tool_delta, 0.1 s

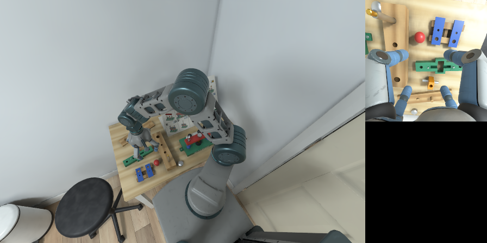R -205 675 353, 1 100 0, -98 1 21, 105, tips 0 -62 158, 62 0 157, 0 62 158, -62 0 157. Base. Head -28 52. Camera 794, 0 79 62, 100 0 0

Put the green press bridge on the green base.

R505536533499500498499t500500500i500500500m500500500r500500500 B500500500 E501500
